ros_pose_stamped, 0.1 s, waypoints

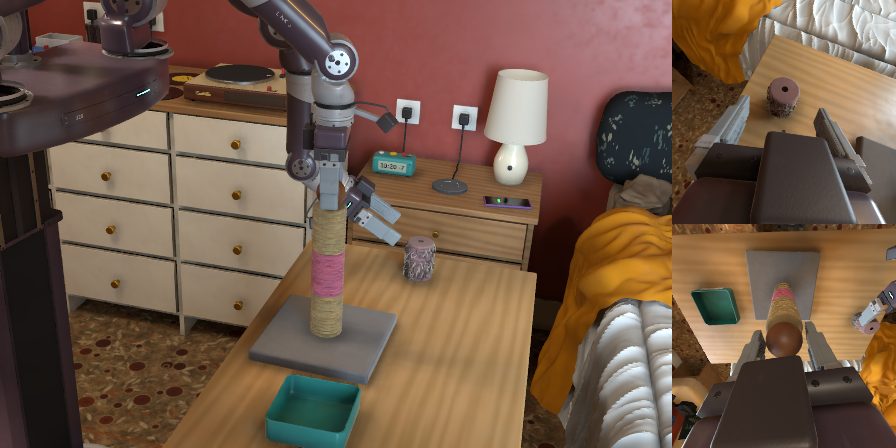R 514 61 282, 0 1 -100, -28 96 0, 58. L 534 351 110, 78 26 -57, 32 -95 0, 94. Base. Camera 963 -1058 776, -33 85 -41, 92 38 4
right_pose: {position: {x: 0.5143, y: 0.0606, z: 0.2825}, orientation: {x: -0.143, y: 0.990, z: 0.002, w: 0.003}}
right_gripper: {position: 0.0584}
left_pose: {position: {x: 0.5340, y: 0.3509, z: 0.1096}, orientation: {x: -0.874, y: -0.144, z: -0.459, w: 0.076}}
left_gripper: {position: 0.0940}
base: {forward: 0.0000, left: 0.0000, turn_left: 0.000}

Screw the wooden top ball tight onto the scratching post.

right_pose: {position: {x: 0.5144, y: 0.0613, z: 0.2824}, orientation: {x: -0.138, y: 0.990, z: 0.003, w: 0.004}}
right_gripper: {position: 0.0129}
left_pose: {position: {x: 0.5337, y: 0.3516, z: 0.1096}, orientation: {x: -0.874, y: -0.137, z: -0.459, w: 0.076}}
base: {forward: 0.0004, left: -0.0007, turn_left: 0.001}
